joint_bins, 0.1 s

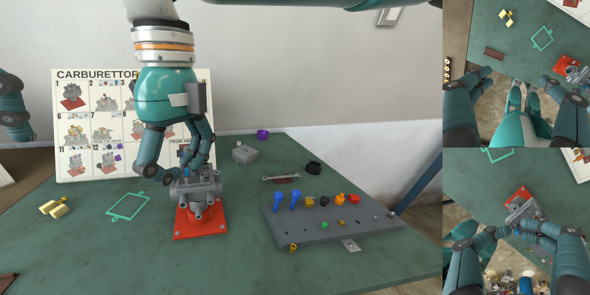R joints 89 31 -73 101 -96 89 -52, 390 17 136, 1 1 -100, 77 -64 0, 13, tips 0 -16 130, 12 14 131, -12 14 131. L joints 89 79 -71 125 -80 86 -4, 370 235 220, 1 0 -100, 34 -94 0, 80, tips 0 49 146, 12 -48 146, -12 -48 146. Torso joints 480. Base. Head -9 29. Camera 198 -14 282, 87 -13 -48, -15 -99 0

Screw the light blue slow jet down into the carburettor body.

129 128 127 128 129 127 84 26 128 128 128 128 128 128 128 128 128 128 128 128 128 128 128 128 163 128 128 128 128 128 128 128 128 128 128 128 128 128 128 128
